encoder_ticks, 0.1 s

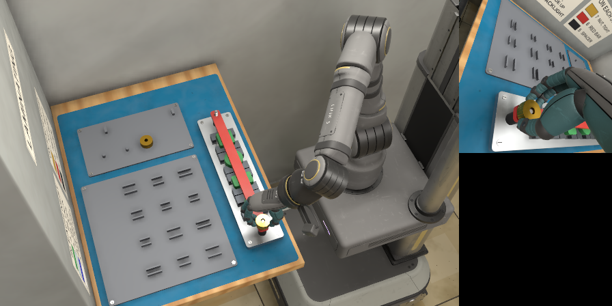R joints 89 17 138 118 -49 76 94, 367 147 883, -2 1 -100, 85 -53 -2, 23, tips 12 21 104, 20 56 105, 6 57 104. Torso joints 338. Base. Camera 614 655 1980, -18 -52 -83, -94 33 0
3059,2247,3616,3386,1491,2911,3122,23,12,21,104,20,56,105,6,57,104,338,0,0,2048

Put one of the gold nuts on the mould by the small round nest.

2973,2022,3448,3232,1672,3051,3333,8,14,37,100,19,50,103,5,50,102,337,0,0,2048
